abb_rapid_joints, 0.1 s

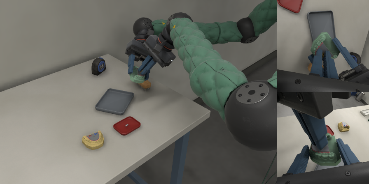R joints 26 23 -29 88 -95 74 -105, 782 -58 126, -2 85 -52, 79 33 52, 60. L joints 58 24 -84 103 26 -82 -41, 764 -56 146, 56 -1 -83, 71 -52 48, 5. Torso joints 922. Camera 675 803 629, 10 -82 -56, -99 -13 2
T_ROB_R: MoveAbsJ [26.1,23.1,-29.4,87.9,-94.9,74.5,-105.3], vmax, fine, tool0;
T_ROB_R: g_MoveTo 60.0;
T_ROB_L: MoveAbsJ [57.8,23.9,-84.4,103.2,26.0,-81.8,-40.5], vmax, fine, tool0;
T_ROB_L: g_MoveTo 5.4;
Set_torso [922.1];

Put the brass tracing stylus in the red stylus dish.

T_ROB_R: MoveAbsJ [26.0,23.1,-29.3,87.9,-94.8,74.4,-105.4], vmax, fine, tool0;
T_ROB_R: g_MoveTo 50.2;
T_ROB_L: MoveAbsJ [51.5,22.9,-76.8,102.9,21.9,-84.7,-19.6], vmax, fine, tool0;
T_ROB_L: g_MoveTo 0.0;
